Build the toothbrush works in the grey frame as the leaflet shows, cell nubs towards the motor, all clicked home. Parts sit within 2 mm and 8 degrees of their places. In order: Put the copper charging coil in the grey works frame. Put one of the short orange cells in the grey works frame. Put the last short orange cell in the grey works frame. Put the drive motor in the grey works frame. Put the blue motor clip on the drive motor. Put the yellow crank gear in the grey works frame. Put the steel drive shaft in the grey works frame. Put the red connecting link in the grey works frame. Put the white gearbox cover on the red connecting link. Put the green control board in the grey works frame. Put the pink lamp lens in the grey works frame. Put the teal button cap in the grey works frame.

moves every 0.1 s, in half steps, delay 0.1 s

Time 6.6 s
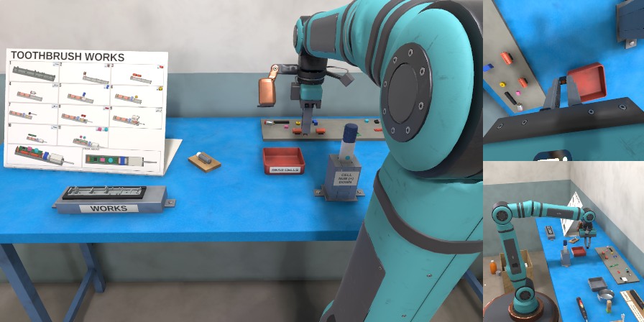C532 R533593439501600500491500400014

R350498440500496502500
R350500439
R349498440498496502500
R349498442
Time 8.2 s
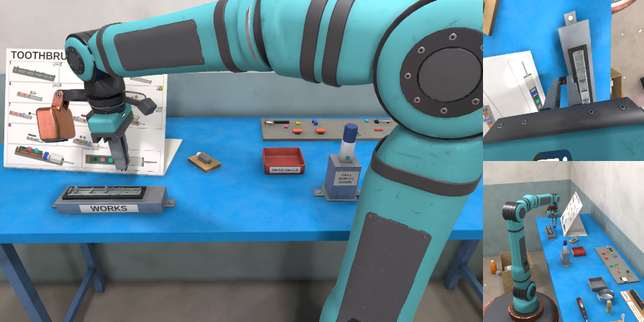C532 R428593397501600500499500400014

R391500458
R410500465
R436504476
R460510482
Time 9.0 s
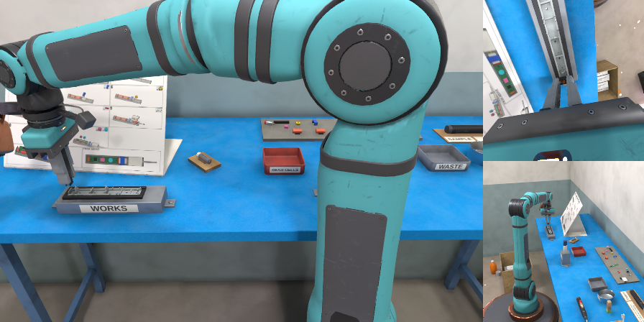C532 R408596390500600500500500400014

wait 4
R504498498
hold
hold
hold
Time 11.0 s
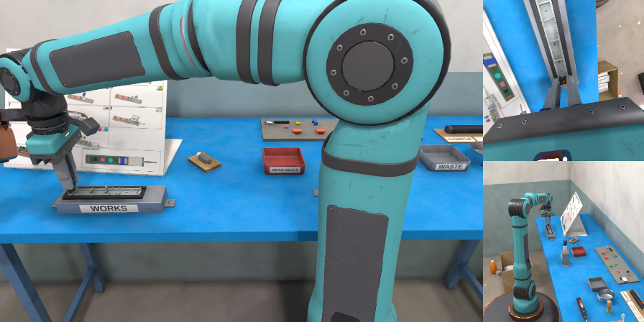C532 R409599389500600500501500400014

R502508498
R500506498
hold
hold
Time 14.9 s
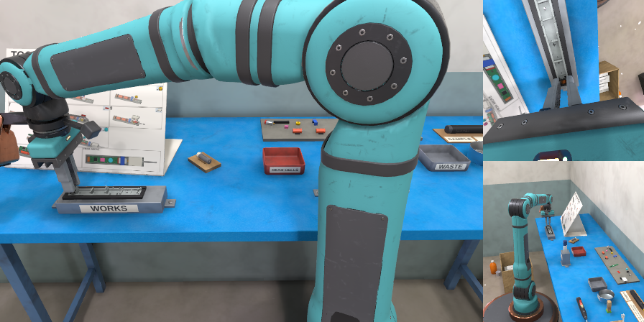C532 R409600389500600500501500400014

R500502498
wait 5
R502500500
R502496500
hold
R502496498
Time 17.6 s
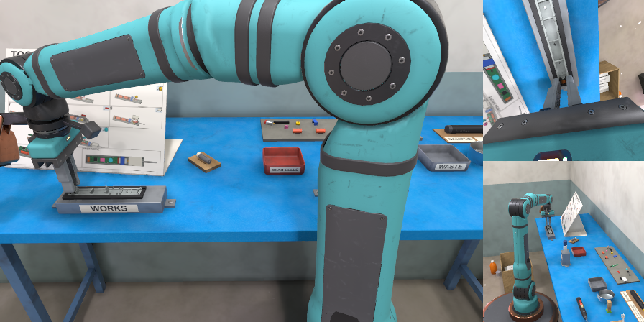C532 R409601390500600500501500400014

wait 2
R502502498
R500508498
R500518498
R500526498
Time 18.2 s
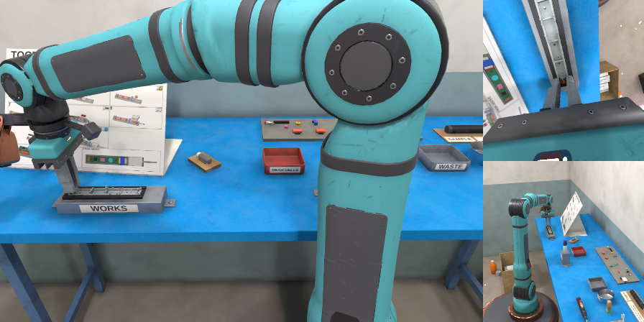C532 R409601390500600500501500400014

R502530498
R502524498
R502508498
R502494498
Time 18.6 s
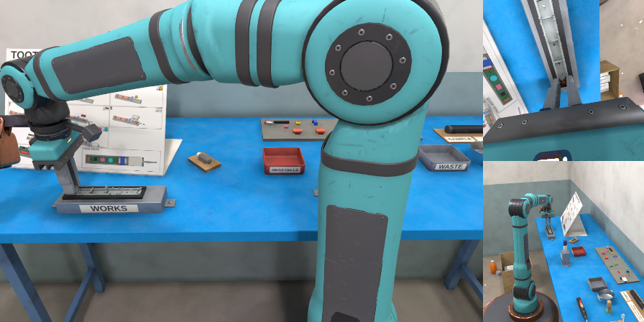C532 R409601390500600500501500400014

R502492498
R502490498
hold
hold
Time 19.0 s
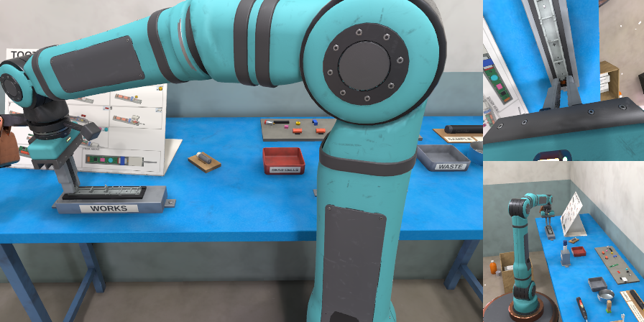C532 R409601390500600500501500400014

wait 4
R500500498
R500504498
R500506498
R502504498
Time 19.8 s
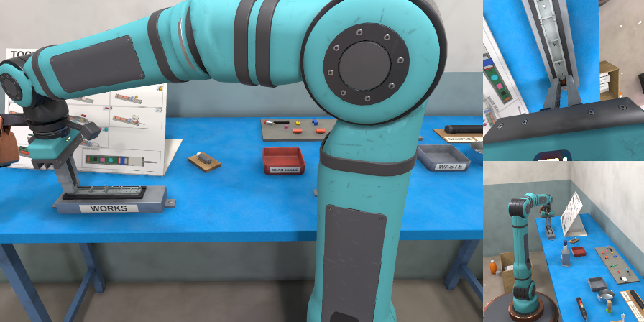C532 R409601390500600500501500400014

hold
R504502498
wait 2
R502502498500500500511
hold
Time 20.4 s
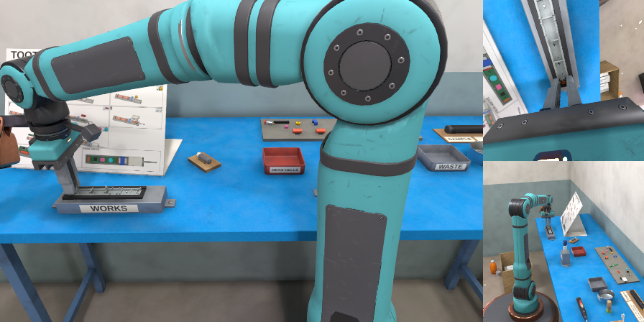C532 R409601390500600500501500400014

hold
hold
R504488498
R504474498
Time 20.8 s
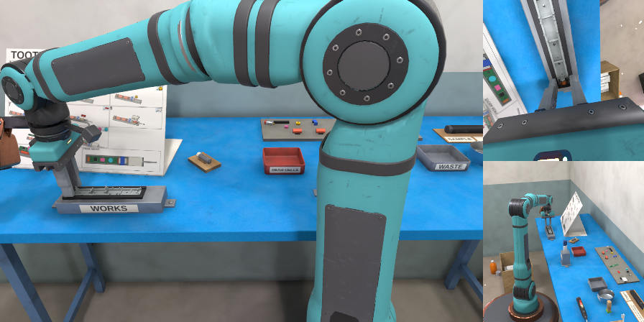C532 R409602390500600500501500400025

R518464506
R542466518
R574474535500498500500
R601484547
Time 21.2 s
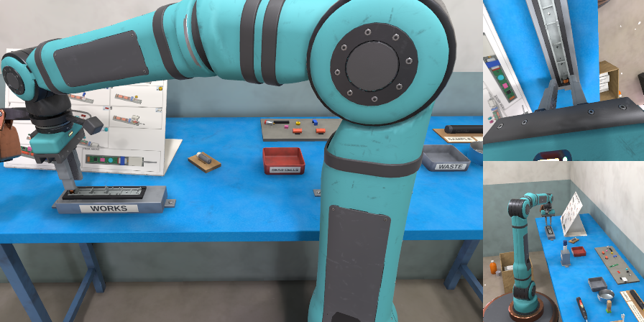C532 R413597392500600500501500400025

R623490560
R637494569500498500500
R642496573
R644496576
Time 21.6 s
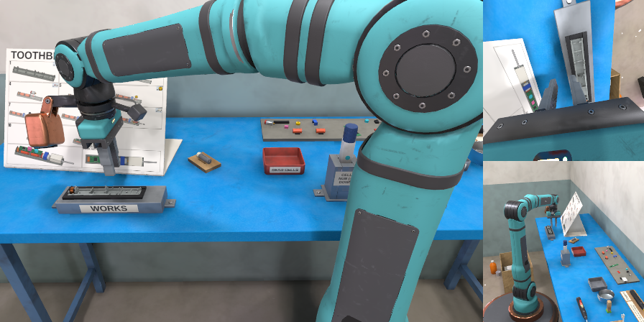C532 R435596403499600499503499400025

R644498579502498498500
R643496581
R641498583502498498500
R641498584
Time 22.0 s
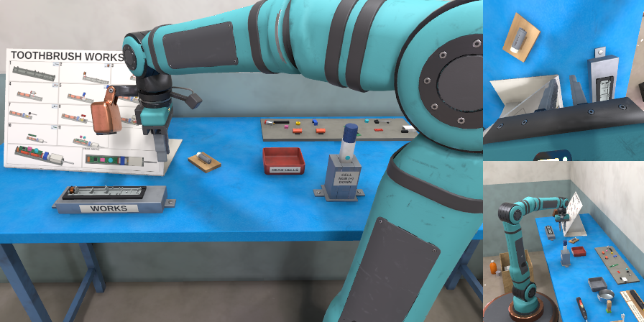C532 R460595417499600500504500400025

R639498586
R638498588
R638498590
R638500590
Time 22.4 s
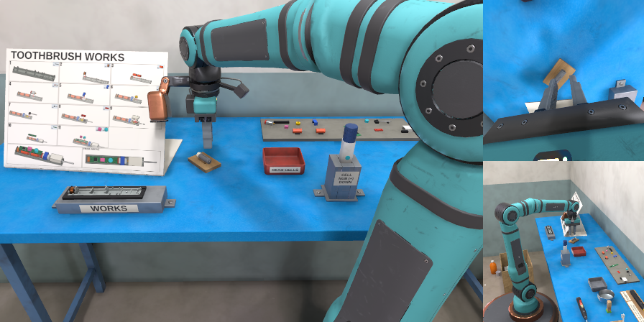C532 R484595432499600500504500400025

R638500590
R636500592
R634498594502502498500
R634498594
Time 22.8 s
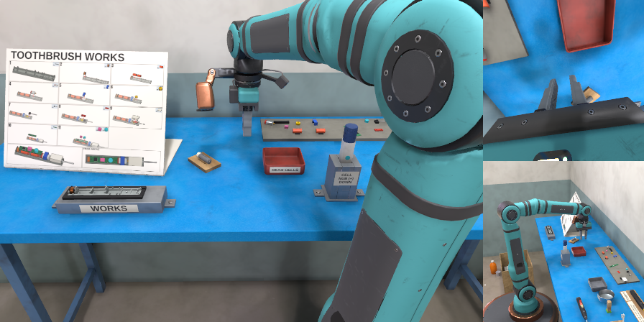C532 R508596448499600500504500400025

R630500592500504498500
R623504587
R605514576
R584524560502502496500
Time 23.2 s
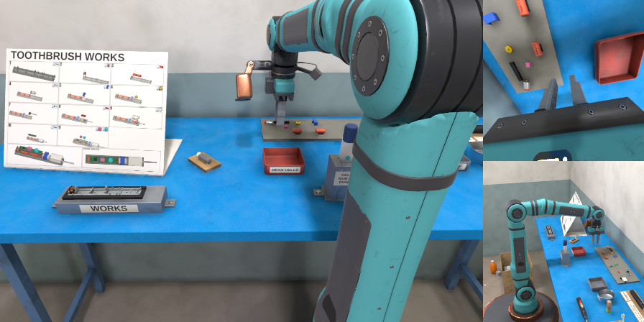C532 R530596464499600499502499400025

R559532542
R533536523
R514530510
R504520502
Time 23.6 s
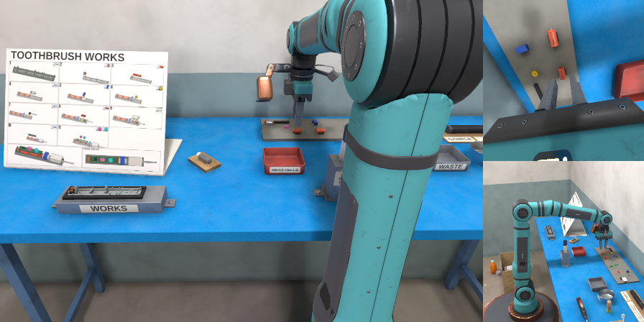C532 R540602471500600500501500400025

R500510500500500500500
R500504498
hold
hold
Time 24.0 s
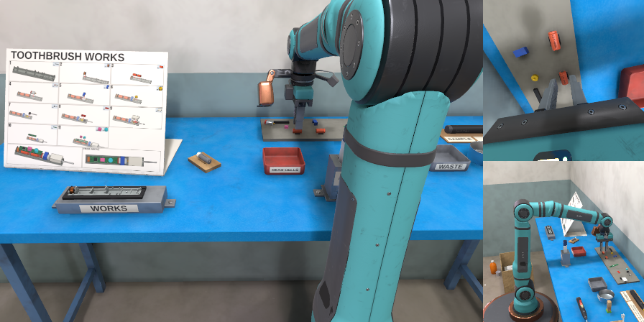C532 R540604472500600500501500400025

hold
hold
hold
hold
hold
R498498498
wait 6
R500502498
R502506498
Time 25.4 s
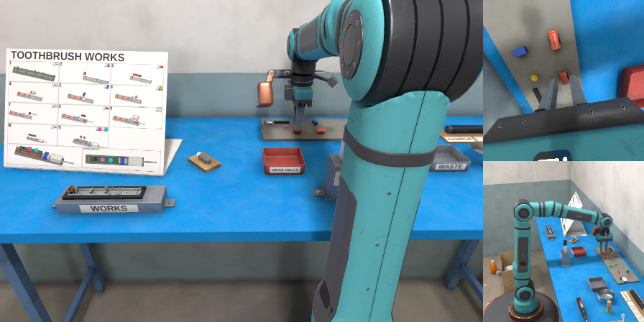C532 R540604472500600500501500400025

R502512498
R500516498
R500514498
R500512498
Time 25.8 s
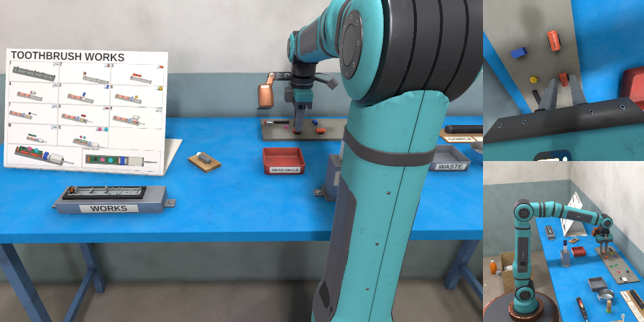C532 R540607472500600500501500400025

hold
hold
hold
hold
R500498498500502500475
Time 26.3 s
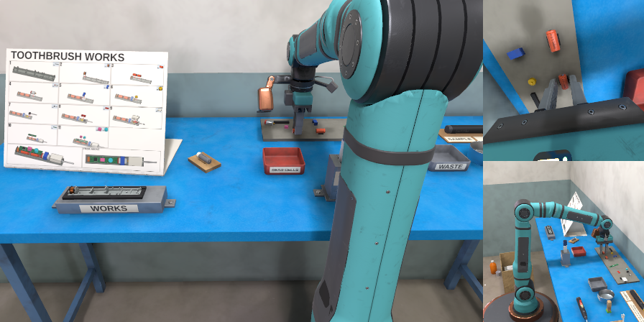C532 R540608472500600500501500400025

hold
hold
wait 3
R500482498
R498466496
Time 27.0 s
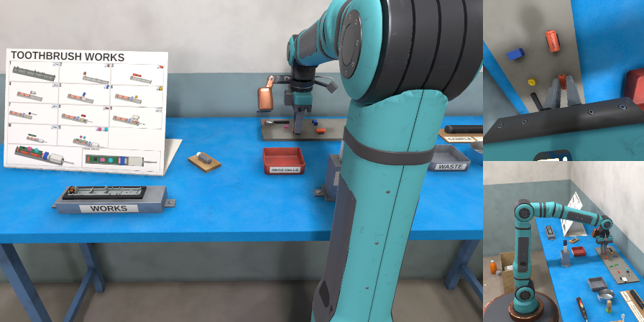C532 R540608472500600500500500400013

R490444492
R478434484
R452438468
R428452452
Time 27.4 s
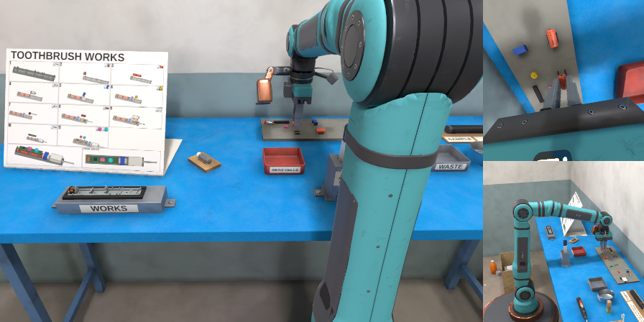C532 R538599470500600500501500400013

R408472438
R396486432
R392496428
R390498426
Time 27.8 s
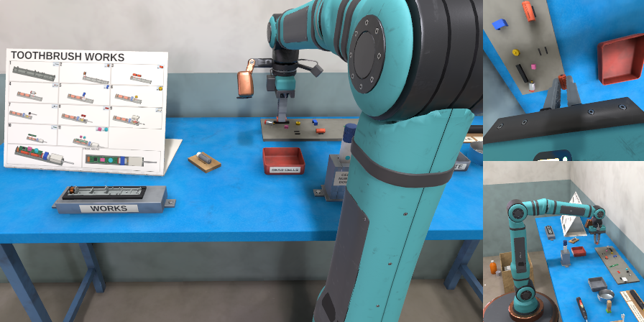C532 R522594460501600500500500400013

R390498426
R390498426
R390498426
R390500426
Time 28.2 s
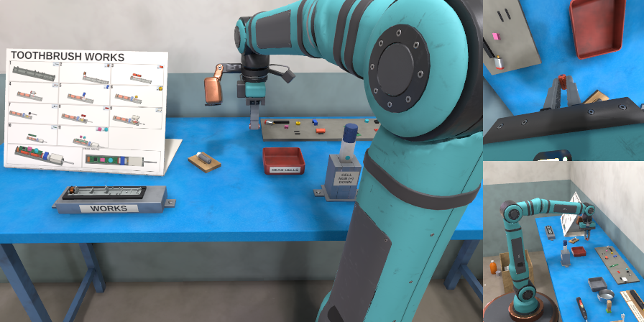C532 R502594447501600500500500400013

R388498426
R388500426
R390498426
R390500426
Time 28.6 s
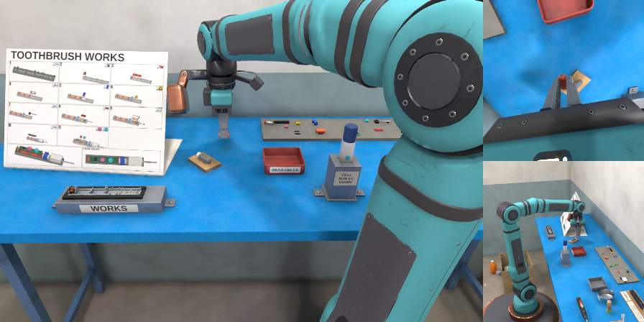C532 R482594434501600500501500400013

R390498426
R390498426
R390498426
R390500426
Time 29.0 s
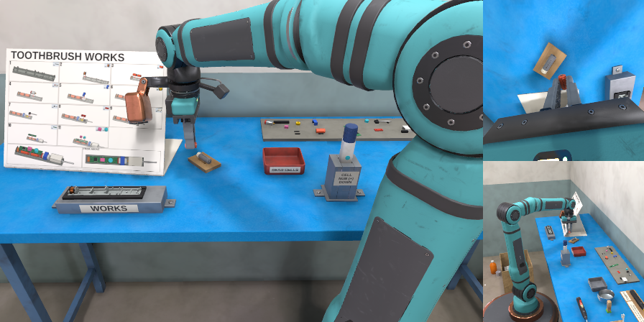C532 R463594421501600500501500400013

R388500426
R388498426
R388498426
R390498428
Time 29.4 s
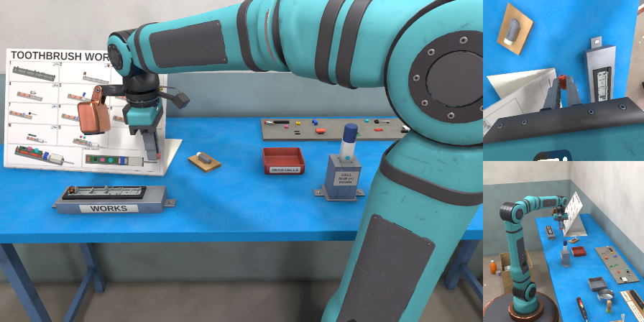C532 R443594408501600500501500400013

R394500428
R398498432
R410498440
R424500450
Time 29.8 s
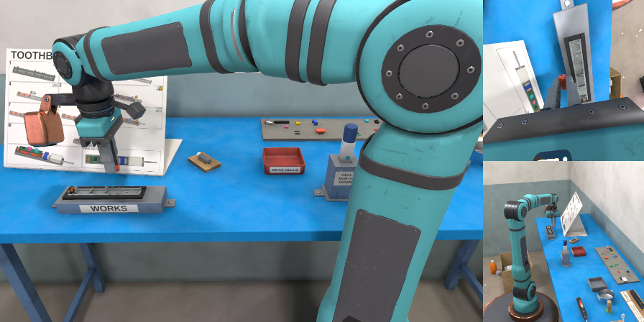C532 R424594396501600500501500400013

R446506464
R466510476
R484512488
R496508494
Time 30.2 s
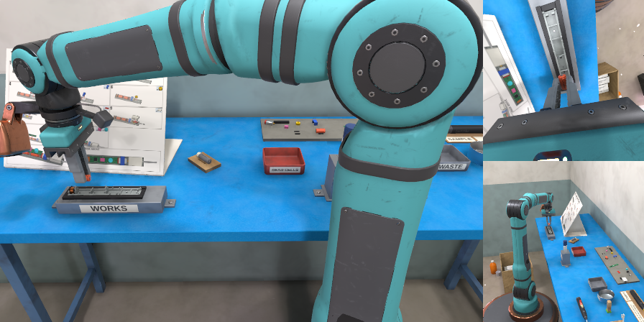C532 R415596390500600500500500400013

R500504498
R502500498
hold
hold
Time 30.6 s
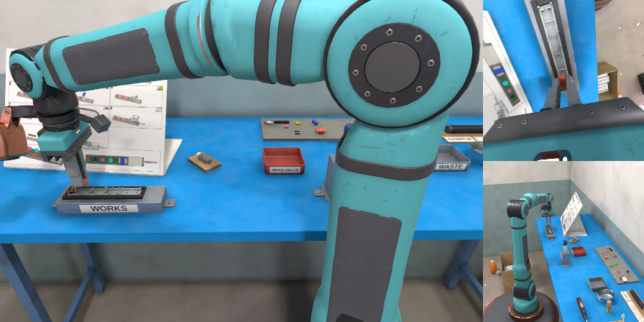C532 R415597390500600500501500400013

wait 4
R504498498
hold
hold
R502496498
hold
hold
hold
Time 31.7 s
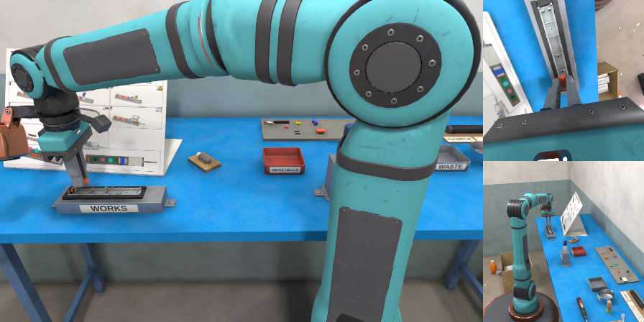C532 R415597390500600500501500400013

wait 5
R502500498
R502504498
R502508498500498500500
R502512498
R502512498
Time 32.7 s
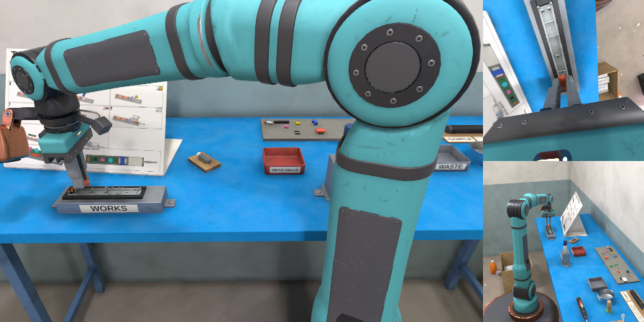C532 R415599390500600500501500400013

R502512498
R500512498
R500512498
R500512498
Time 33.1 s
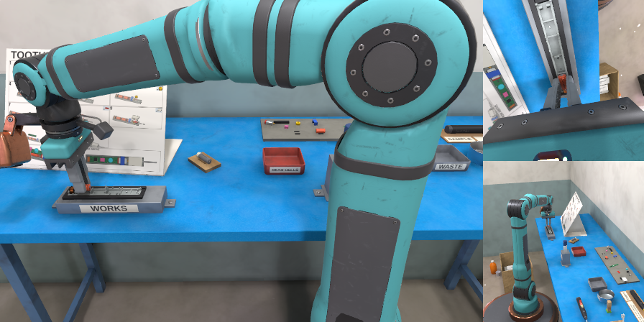C532 R415601390500600500501500400013

R502514498
R502524498
R502530498
R502526498
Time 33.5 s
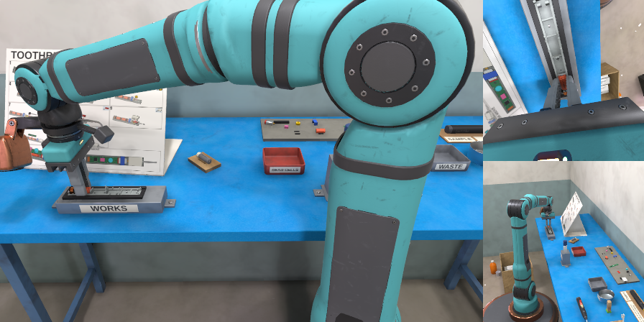C532 R415603390500600500501500400013

R502524498
R502508498
R502496498
R502492498
hold
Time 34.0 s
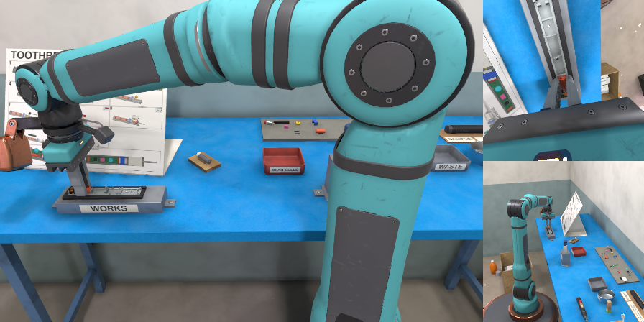C532 R415603390500600500501500400013

R504492496
hold
hold
hold
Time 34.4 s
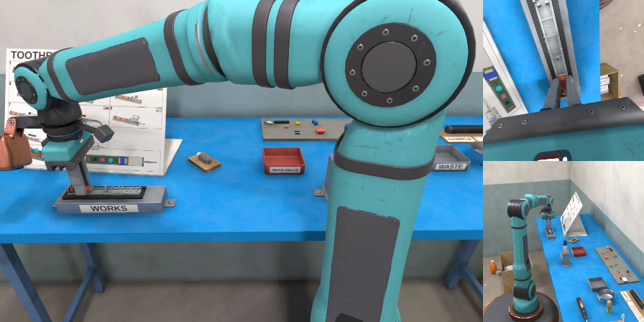C532 R415602390500600500501500400013

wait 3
R500498498
hold
R500502498
R502502498
R502502498
R504500498
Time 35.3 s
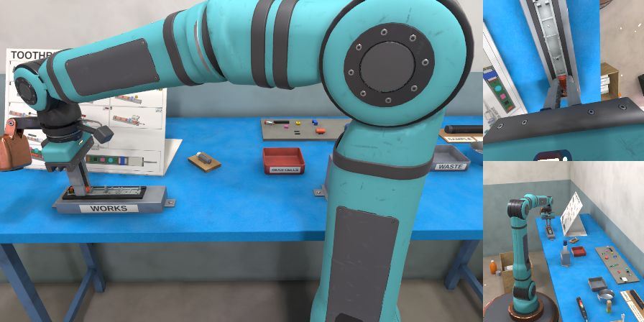C532 R415603390500600500501500400013

hold
hold
R502498498500500500512
hold
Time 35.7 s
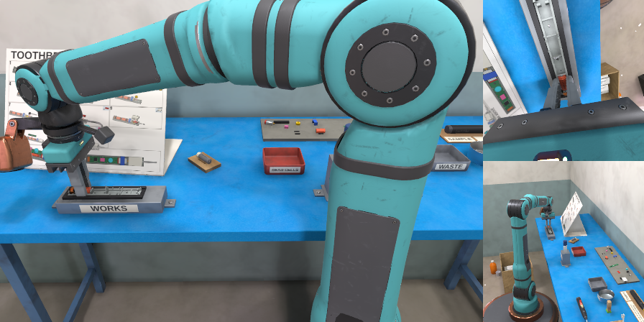C532 R415603390500600500501500400013

hold
hold
R502492498
R502476498
R508464502
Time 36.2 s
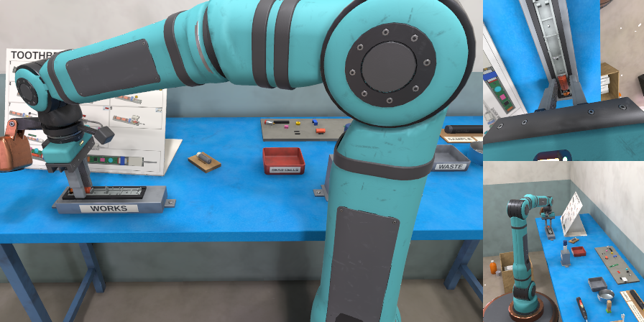C532 R415602390500600500501500400025

R520458510
R542466523
R565478537
R591490549
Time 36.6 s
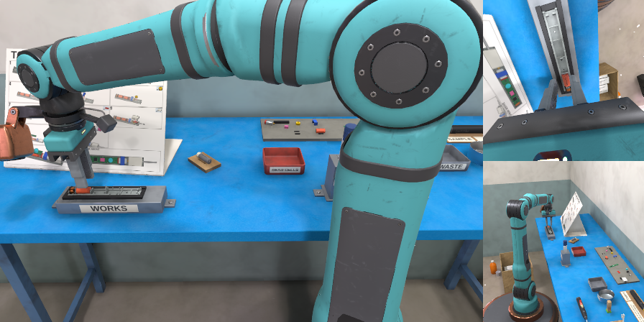C532 R419596392500600500501500400025

R611494562
R627498568
R633498574
R635498574
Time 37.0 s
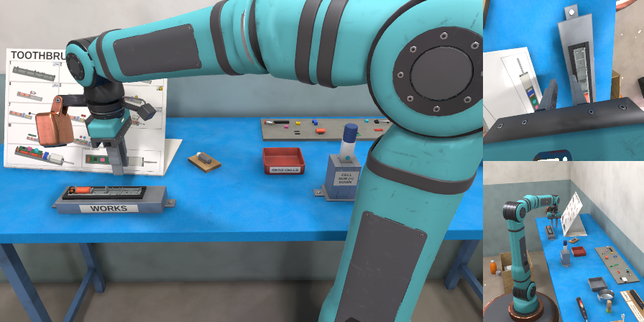C532 R439596403500600499501499400025

R635496576
R635498574
R635498576
R635498574
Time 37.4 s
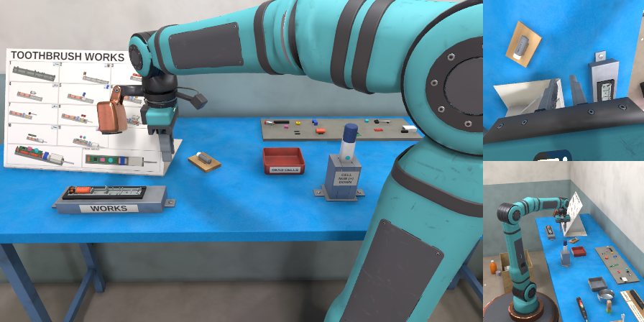C532 R462596417499600499501499400025

R635498576
R635498574
R635498576
R637498576
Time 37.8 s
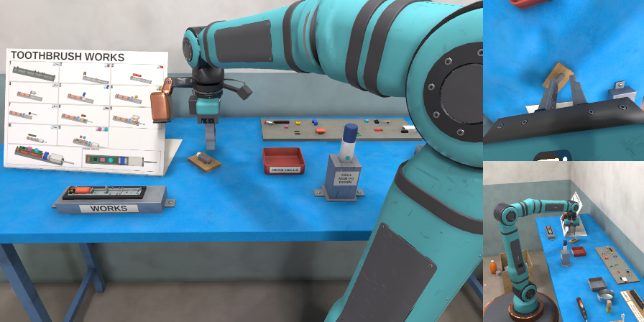C532 R486596430499600499501499400025

R637498576
R635498576
R635498576
R635498576
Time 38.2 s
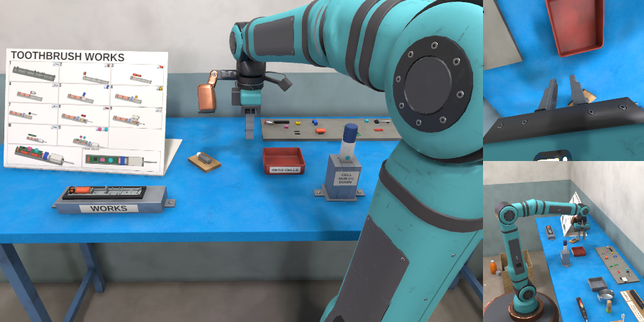C532 R509596444499600499501499400025

R637498576
R635498574
R635498574
R627498572
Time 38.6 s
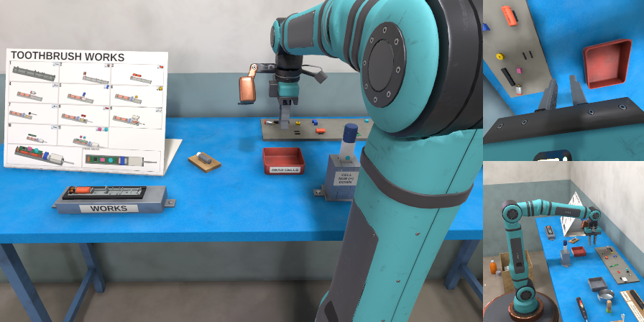C532 R533596457499600500501500400025

R617502568
R599512556
R577524543
R552534529
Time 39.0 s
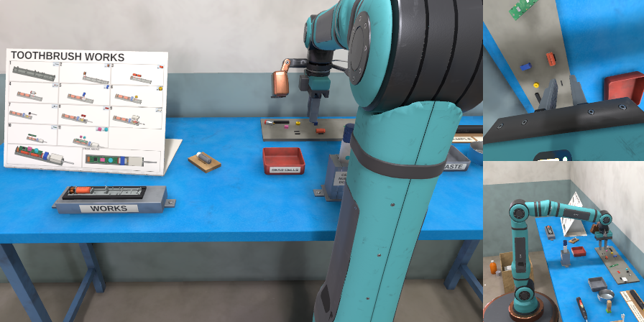C532 R553597469499600499501499400025

R528536516
R510530506
R502520500
hold
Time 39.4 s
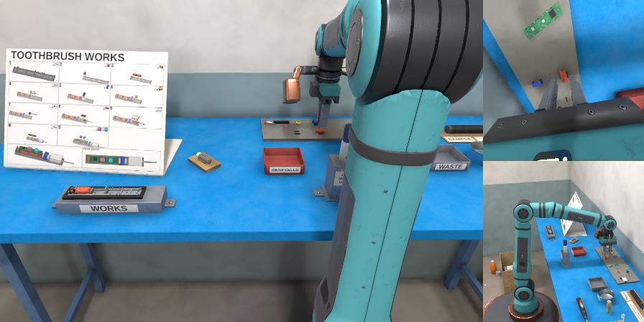C532 R558603472500600500501500400025

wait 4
R498498498
hold
R496500498
hold
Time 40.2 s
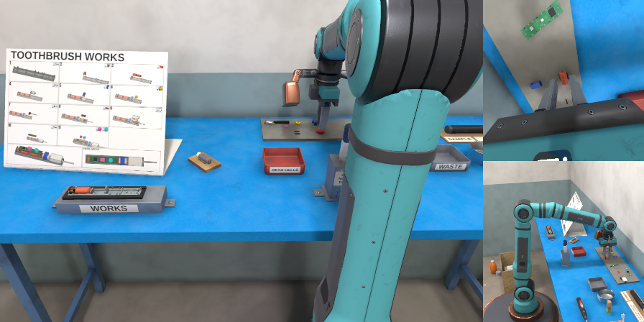C532 R558604472500600500501500400025

hold
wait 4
R500502498
R500506498
R500512498
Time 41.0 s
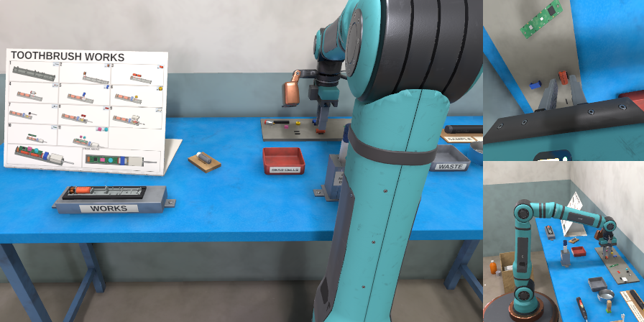C532 R557605472500600500501500400025

R500516498
R500514498
R500510498
R500504498
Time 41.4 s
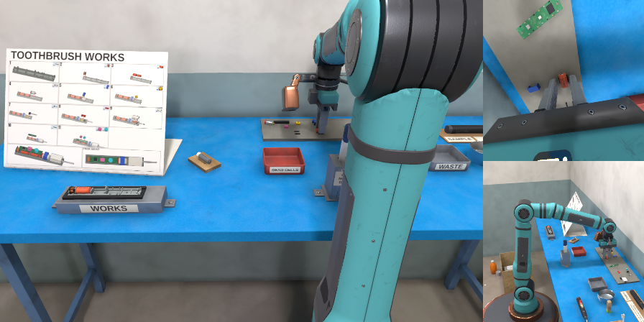C532 R558608472500600500501500400025

hold
hold
hold
R500498498500502500475
hold
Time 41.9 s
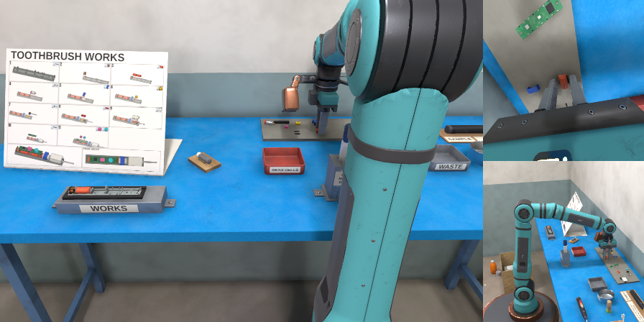C532 R558608472500600500501500400018

hold
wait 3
R500482498
R498466498
R490444492
